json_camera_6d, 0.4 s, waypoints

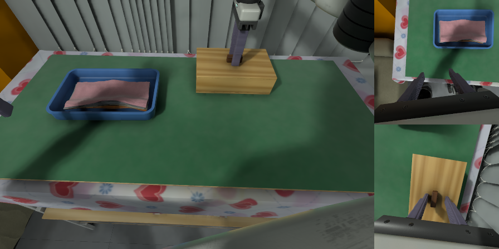R 157 -228 613, 0 60 80, 3 -80 60, 54. L -387 -24 340, -3 44 90, 99 -13 10, 80. Base. Head -12 53. Camera 457, 0 -60 -80
{"right": {"position": [0.157, -0.228, 0.613], "rotation": [-1.000, -0.025, 0.019, 0.031, -0.800, 0.599], "gripper": 0.054}, "left": {"position": [-0.387, -0.024, 0.340], "rotation": [-0.159, -0.890, 0.427, 0.987, -0.129, 0.099], "gripper": 0.080}, "base": [0.000, 0.000, 0.000], "head": [-0.217, 0.930]}

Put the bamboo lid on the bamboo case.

{"right": {"position": [0.166, -0.240, 0.564], "rotation": [-1.000, -0.023, 0.019, 0.030, -0.801, 0.598], "gripper": 0.065}, "left": {"position": [-0.387, -0.024, 0.340], "rotation": [-0.159, -0.890, 0.427, 0.987, -0.129, 0.099], "gripper": 0.080}, "base": [0.000, 0.000, 0.000], "head": [-0.217, 0.930]}
